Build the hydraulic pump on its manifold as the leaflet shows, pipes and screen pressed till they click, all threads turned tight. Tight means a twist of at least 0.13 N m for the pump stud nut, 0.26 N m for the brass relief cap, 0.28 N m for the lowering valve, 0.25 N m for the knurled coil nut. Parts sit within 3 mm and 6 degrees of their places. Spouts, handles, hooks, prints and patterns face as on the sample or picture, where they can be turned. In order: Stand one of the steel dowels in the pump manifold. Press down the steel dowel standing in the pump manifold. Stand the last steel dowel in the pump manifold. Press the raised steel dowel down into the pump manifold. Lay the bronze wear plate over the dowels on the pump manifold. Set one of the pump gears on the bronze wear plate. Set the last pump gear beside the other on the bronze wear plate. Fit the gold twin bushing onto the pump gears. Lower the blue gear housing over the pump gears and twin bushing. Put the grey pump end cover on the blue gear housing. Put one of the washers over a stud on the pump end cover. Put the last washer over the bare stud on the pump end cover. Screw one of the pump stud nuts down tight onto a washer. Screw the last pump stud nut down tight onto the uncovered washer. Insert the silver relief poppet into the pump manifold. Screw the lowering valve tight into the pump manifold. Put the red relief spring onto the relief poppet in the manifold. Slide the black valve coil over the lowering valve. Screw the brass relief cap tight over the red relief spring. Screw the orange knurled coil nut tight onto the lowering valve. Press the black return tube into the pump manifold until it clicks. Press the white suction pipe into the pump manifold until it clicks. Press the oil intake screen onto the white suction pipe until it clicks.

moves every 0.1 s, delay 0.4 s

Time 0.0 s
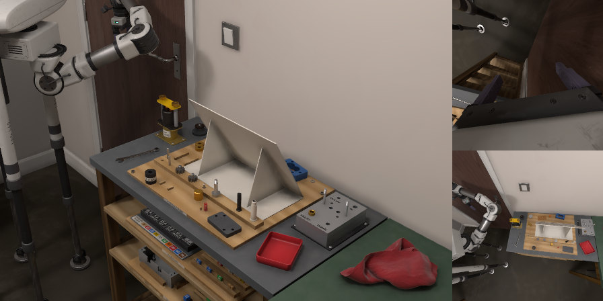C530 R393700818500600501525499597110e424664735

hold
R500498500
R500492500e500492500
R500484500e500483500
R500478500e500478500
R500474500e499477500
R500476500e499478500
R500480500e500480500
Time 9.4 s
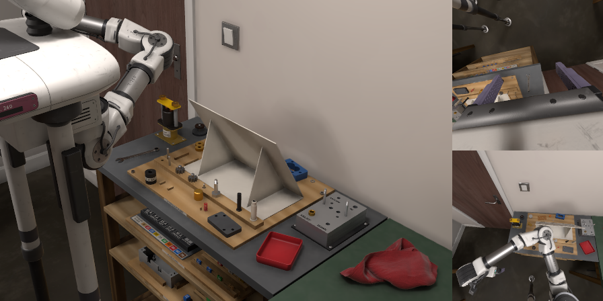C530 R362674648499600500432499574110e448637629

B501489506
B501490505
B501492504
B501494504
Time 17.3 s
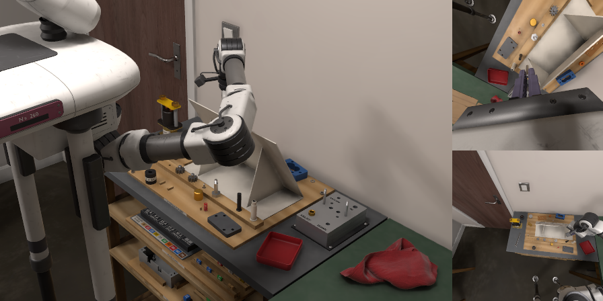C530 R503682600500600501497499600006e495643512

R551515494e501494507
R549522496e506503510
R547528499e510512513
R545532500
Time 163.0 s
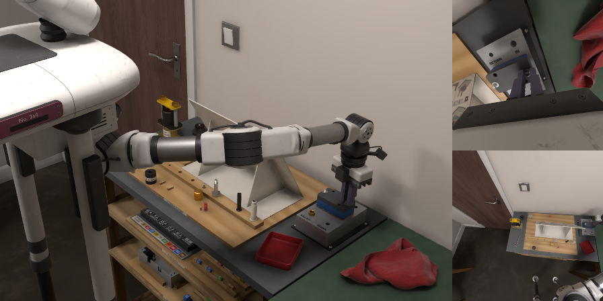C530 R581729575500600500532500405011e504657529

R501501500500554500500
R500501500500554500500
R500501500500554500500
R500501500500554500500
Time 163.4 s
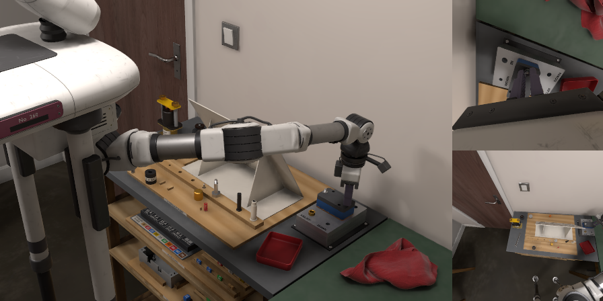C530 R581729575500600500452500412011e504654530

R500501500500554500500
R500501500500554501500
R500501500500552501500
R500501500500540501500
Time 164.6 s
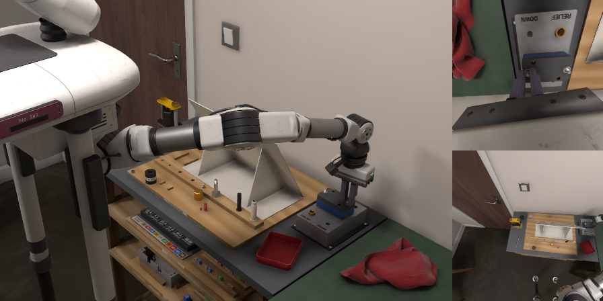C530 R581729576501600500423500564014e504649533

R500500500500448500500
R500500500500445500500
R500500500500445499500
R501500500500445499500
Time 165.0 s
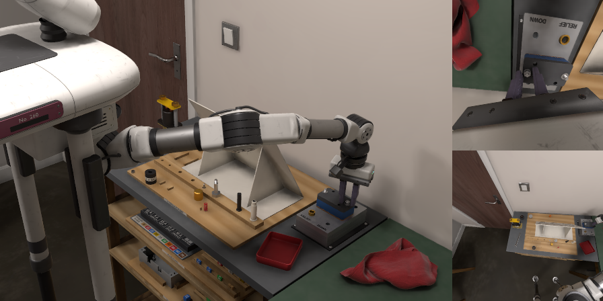C530 R581730576500600500405500532021e504650532

R500500500500445500500
R500500500500445500500
R500500500500445499500
R500500500500445499500
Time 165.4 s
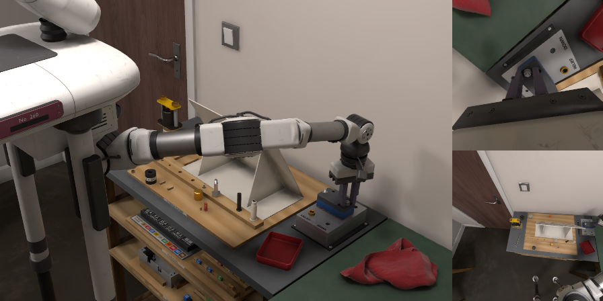C530 R581730575501600500412501453021e504653530

R500500500500445500500
R500500500500445500500
R500500500500445500500
R500500500500445500500
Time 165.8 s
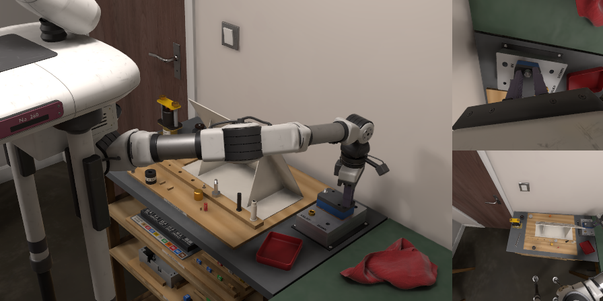C530 R581730575501600500476501403021e504656529

R501500500500445499500e500501499
R500500500500445499500
R500499500500444500500
R500500500500444500500
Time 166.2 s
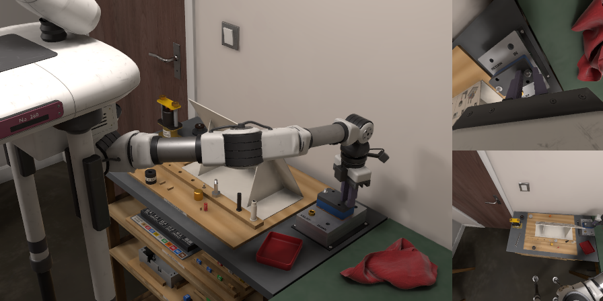C530 R581730576500600500555500417021e505659528

R500500500500445500500
R500500500500445500500
R500500500500445500500
R500500500500445500500
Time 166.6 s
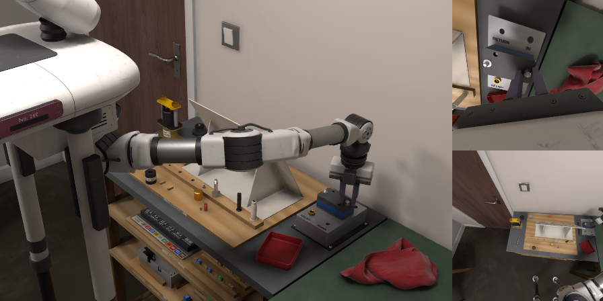C530 R581729575500600500599500486021e505660528

R500500500500446499500
R500500500500450499500
R500500501500458500479
R500501500500475500500
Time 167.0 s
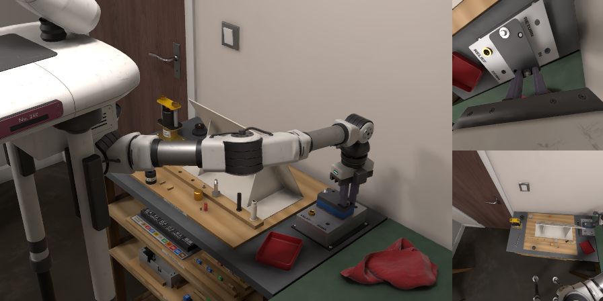C530 R581729575500600500577500563021e505662527

hold
R500500500500499500500
hold
hold
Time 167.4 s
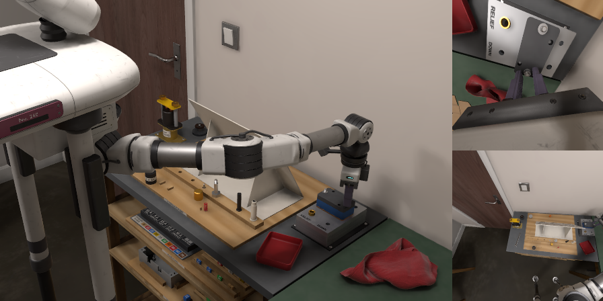C530 R581730576500600501520499598020e505663527

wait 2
R500500501500507500500
R500500501500515500500
R500500501500518500500
R500500501500519500500
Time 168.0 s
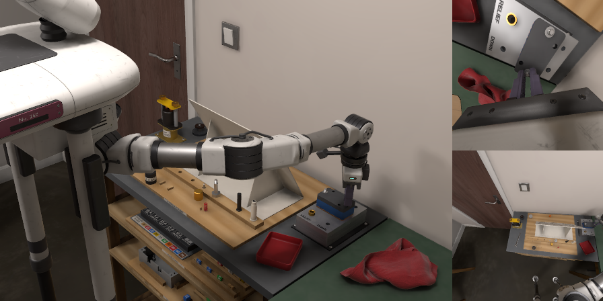C530 R581730575500600500517499599011e505663527

R500500501500523500500
R500500501500527500500
R500500501500529500500
R500500501500530501500
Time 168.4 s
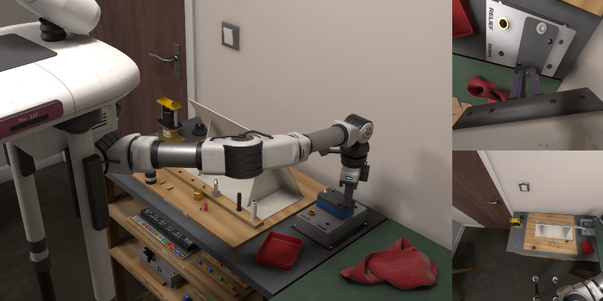C530 R581730575501600500541499591011e505662527

R500500501500530501500
R500500501500530500500
R500500501500530500500
R500500501500529500500
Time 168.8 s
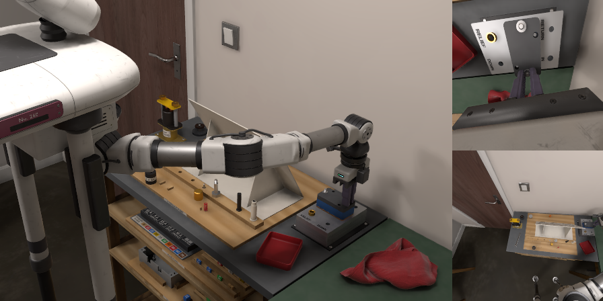C530 R581730575500600500575500566011e505662527

R500500501500529500500
R500500501501530500500
R500500501501530500500
R500500501500530500500
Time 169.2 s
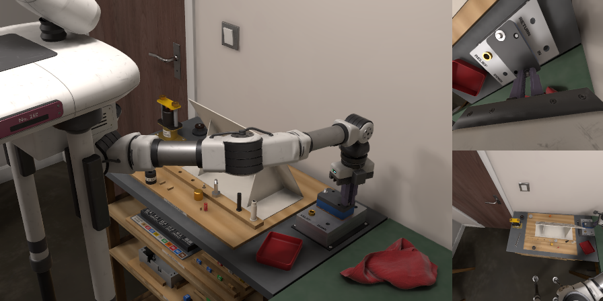C530 R581730575500600500596500526011e505661528

R501500501500529500500
R501500501500529500500
R501500501500530500500
R501500501500530500500
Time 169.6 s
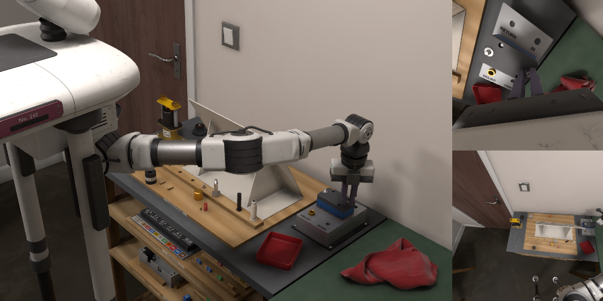C530 R581730575500600500598500481011e505660528

R501500501500530500500e499495502
R501500501500530499500
R501500501500530499500
R501500501501530500500
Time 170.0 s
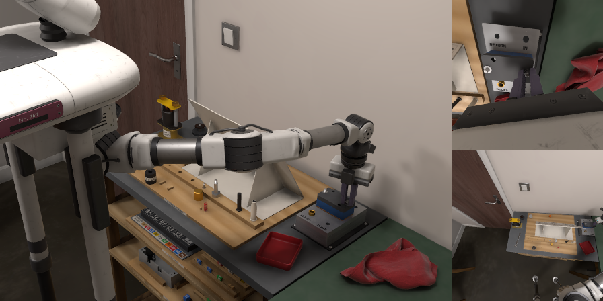C530 R581730575500600500580500440011e505659528

R501500501501530500500
R501500500500529500500
R500500500500522500500
R500500500500490500500
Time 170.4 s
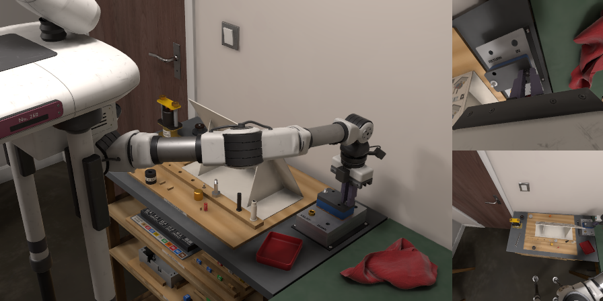C530 R581730575500600500547500412012e505657529

hold
hold
hold
hold
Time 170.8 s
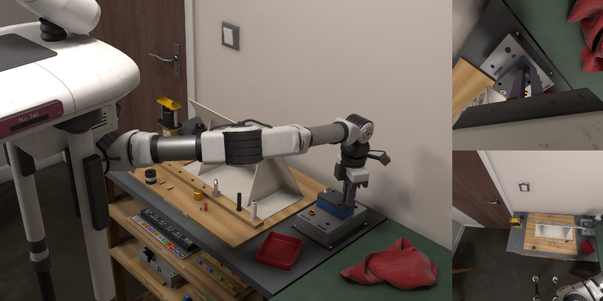C530 R581730575500600500530500405012e505657529

R500500500500504500500
R500500500500508500500
R500500500500507500500
hold
hold
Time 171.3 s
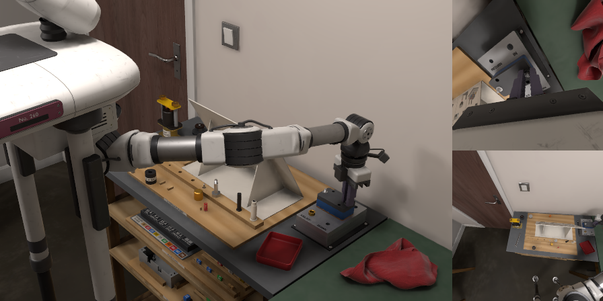C530 R581730575500600500534500406011e505657529

R500500500500502500510
hold
hold
hold
hold
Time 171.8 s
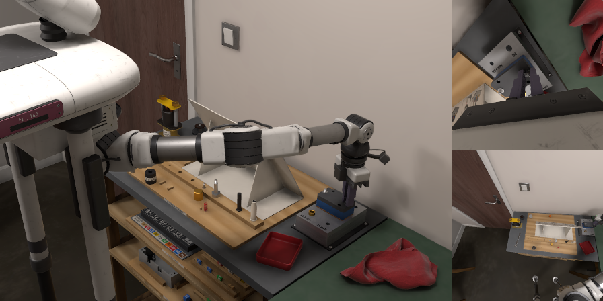C530 R581730575500600500529500404012e505657529

hold
hold
hold
R500492500500499500500
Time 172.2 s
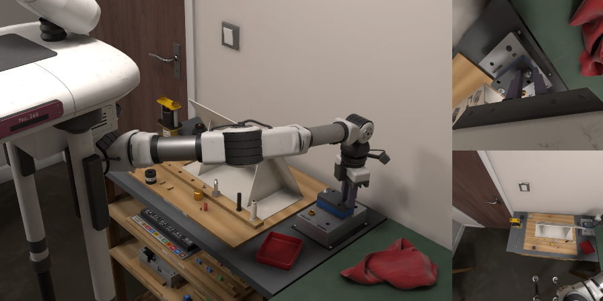C530 R581730575500600500528500404022e505657529

R497483500500498500504
R487474499500495500500
R475469499500491500500
R464470499500489500500
R455475501500488500500
R450481502500488501500e481482468
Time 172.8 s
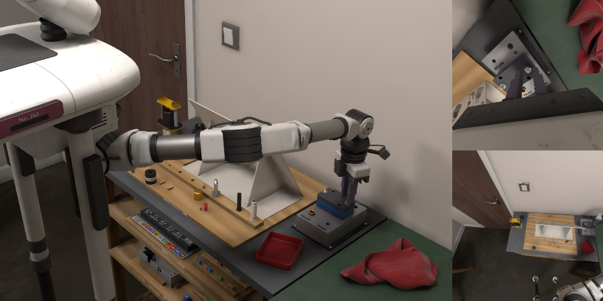C530 R579723575500600500531500405022e503653527

R448485503500488501500e484494469
R448488505501488501500e487505470
R448490507501488501500e487502475
R448493509500488501500e488496482
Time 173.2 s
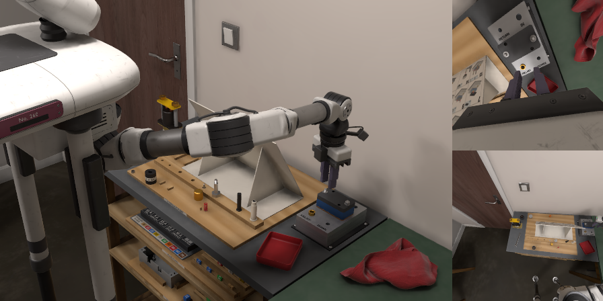C530 R561712576501600500547499412026e495642514

R447495511500488501500e491502485
R448496513500488501500e496510488
R449498514500488501500e498508492
R449500517500488501500
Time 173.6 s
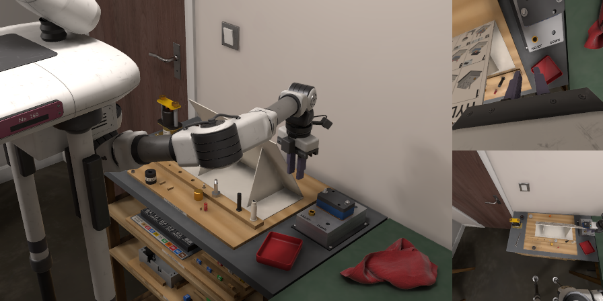C530 R538707579501600501562500422026e489641503

R449502519500488501500
R450503521500488500500
R451504523501488500500
R452505524501488501500
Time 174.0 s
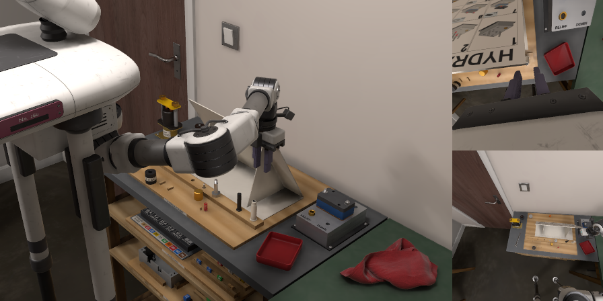C530 R516706586501600501576500435026e487643499

R453506524500488501500
R454508525500488501500
R455509527500488501500
R455510528500488500500e518502542
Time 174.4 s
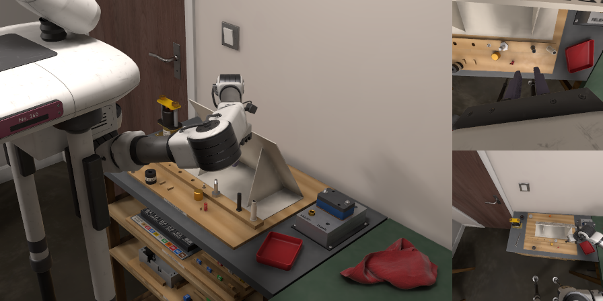C530 R494707596501600501586500449026e490641505

R456510528500488500500e521516548
R457511529500488501500e520519551
R458513529501488501500e513511554
R458514530501488500500e507504558
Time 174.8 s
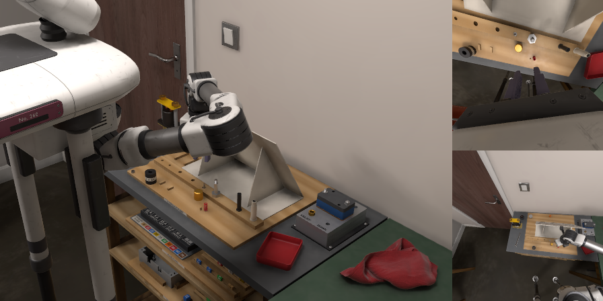C530 R474711608500600501594500466026e498640521

R458514531501488500500e502504562
R460516531500488500500
R461517531500488500500
R461518531500488500500
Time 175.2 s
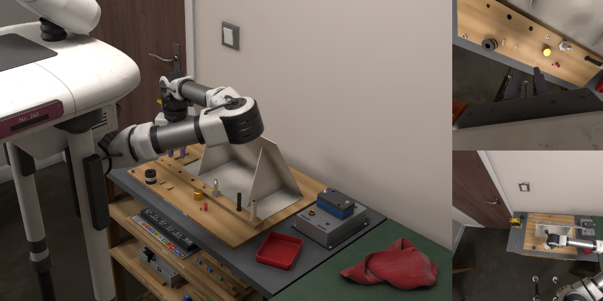C530 R455717621500600501599500484026e504646545

R462520531501488501500
R464523531501489501500
R466525529500490500500
R471528526500494500500
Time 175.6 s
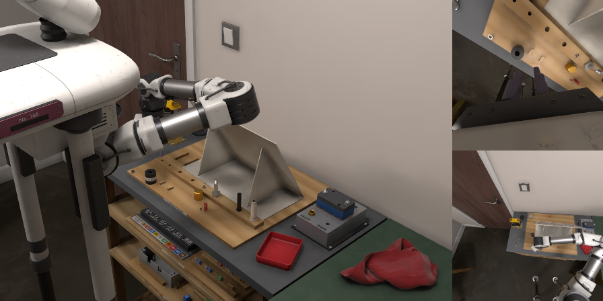C530 R437724635500600500600500503026e502648573

R477529521501498500500
R487524512
R494516505
R498507502
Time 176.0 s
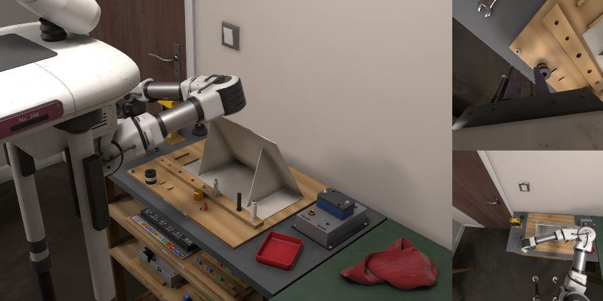C530 R423736648500600500599500517026e494655595

R500502500
hold
hold
hold
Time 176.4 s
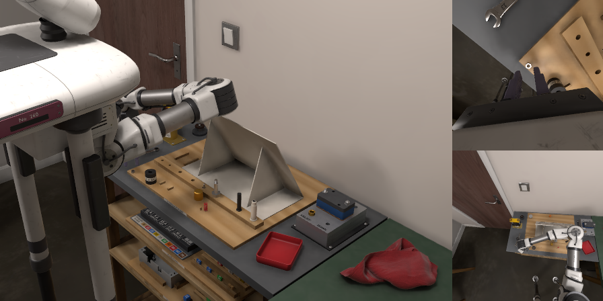C530 R419743651500600501599500517026e491660601

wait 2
R501504501500499500500
R502509503499498500500
R501513503
R501515502500499500500
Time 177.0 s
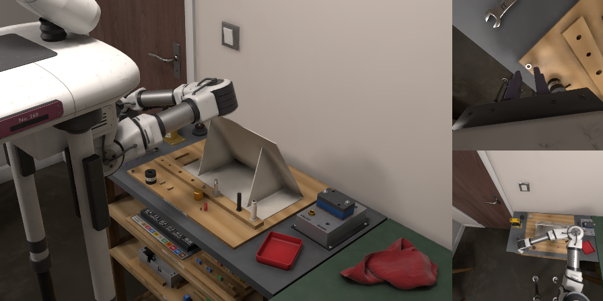C530 R419743651500600501599500517026e491660601

R501512501
R500508500
hold
hold
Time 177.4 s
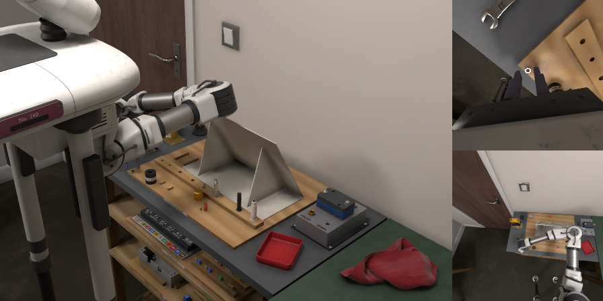C530 R419749652500600500598500519026e490663602

hold
R500500500500500500475
hold
hold
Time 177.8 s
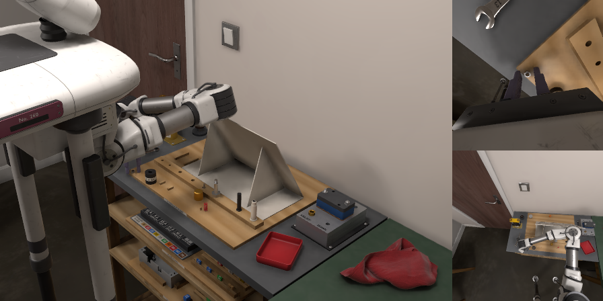C530 R419751652500600500598500519026e490664602

hold
hold
hold
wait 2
R500493500
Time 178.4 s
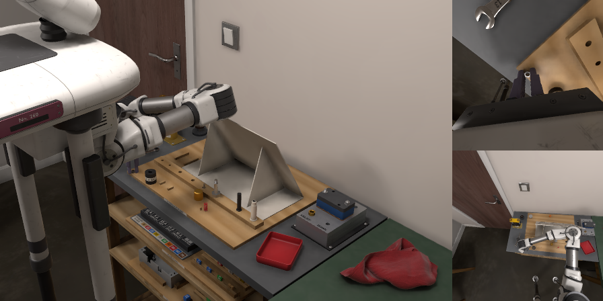C530 R419751652500600500598500519011e490664602

R501486499
R507478493500497500500
R515473487500494500500
R527476478500489500500
R535483470500485500500e525491452
R540490466500484500500e524494445
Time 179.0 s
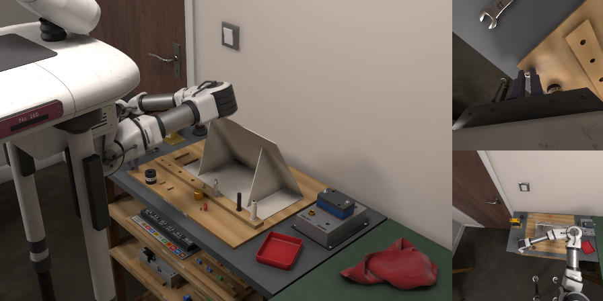C530 R421745651500600501598500521011e492661600

R541496465499484500500
R541500464499483500500
R541502465500483500500
R542504465500483500500
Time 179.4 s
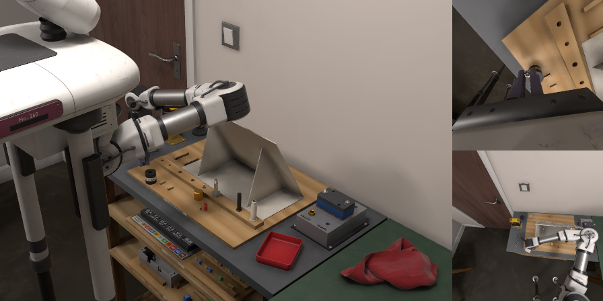C530 R435737639500600501592500540011e501655580

R542505465499483500500
R541505465500483500500
R541504466500483499500
R542503465500483499500
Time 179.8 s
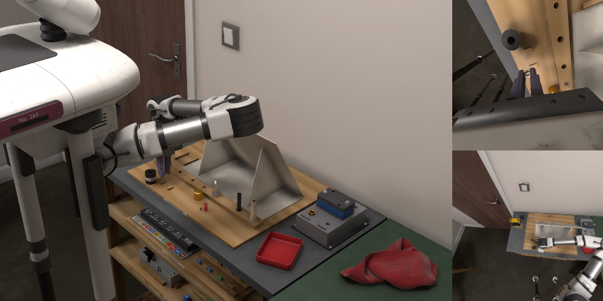C530 R453737623499600501579500562011e506653553

R542502465500484500500
R542501466500484500500
R542499467499483500500
R542494467499482499500
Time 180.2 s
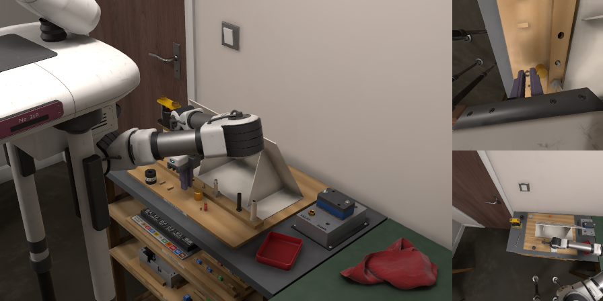C530 R472739607500600501560499580011e503652526

R542489467500483499500
R541482470500483500500
R539476473500483500500
R537469478500483500500
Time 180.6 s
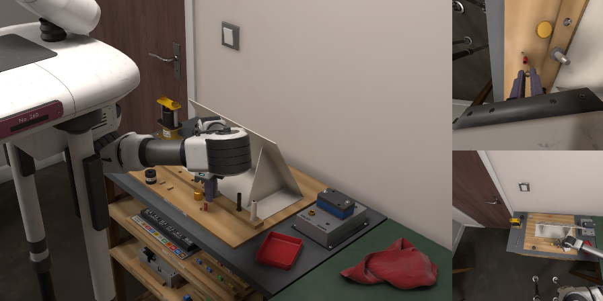C530 R490738592500600501538499592011e494650506

R534463483500483500500
R532459490499483499500
R532457496499483499500
R534461504500483500500
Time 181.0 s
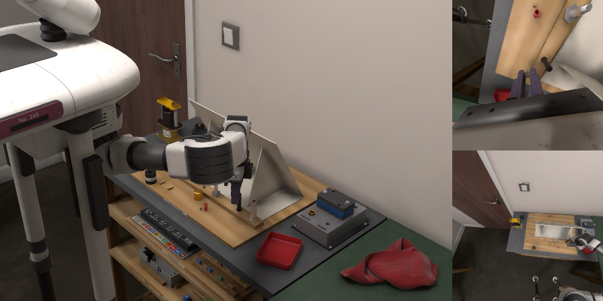C530 R507728580500600501514499599011e485646494

R538468509500483500500
R543483513500484500500
R547498515500484499500
R549512516500483499500
